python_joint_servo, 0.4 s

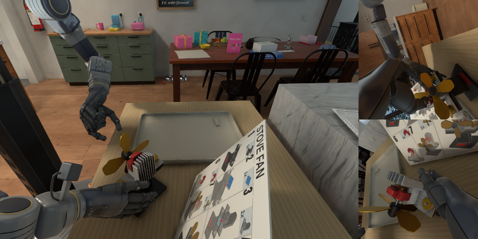R joints 24 34 -37 57 76 -75 24, 523 -33 110, -45 84 -30, 80 23 -55, 30, tips 55 104 74, 27 143 97, 4 154 102, -18 145 97, -40 123 85. L joints 90 28 -119 117 45 -39 -96, 437 35 177, 86 -15 -49, 21 98 5, 22, tips 15 -21 124, 15 -73 125, 7 -44 74, -10 -40 66, -21 -39 59. Torso joints 663. Base. Camera 801 -249 497, -37 74 -56, 90 45 -1
right.servo_j([0.414, 0.602, -0.652, 0.991, 1.319, -1.301, 0.413])
right.gripper.move(0.030)
right.move_thumb(0.055, 0.104, 0.074)
right.move_index(0.027, 0.143, 0.097)
right.move_middle(0.004, 0.154, 0.102)
right.move_ring(-0.018, 0.145, 0.097)
right.move_little(-0.040, 0.123, 0.085)
left.servo_j([1.573, 0.486, -2.085, 2.040, 0.786, -0.680, -1.678])
left.gripper.move(0.022)
left.move_thumb(0.015, -0.021, 0.124)
left.move_index(0.015, -0.073, 0.125)
left.move_middle(0.007, -0.044, 0.074)
left.move_ring(-0.010, -0.040, 0.066)
left.move_little(-0.021, -0.039, 0.059)
torso.move(0.663)
base.move(0.000, 0.000, 0.000)

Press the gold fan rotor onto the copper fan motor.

right.servo_j([0.659, 0.342, -0.649, 1.360, 1.135, -1.318, 0.574])
right.move_thumb(0.056, 0.104, 0.074)
right.move_index(0.027, 0.144, 0.096)
left.servo_j([1.607, 0.666, -2.165, 2.167, 0.761, -0.613, -1.521])
left.gripper.move(0.023)
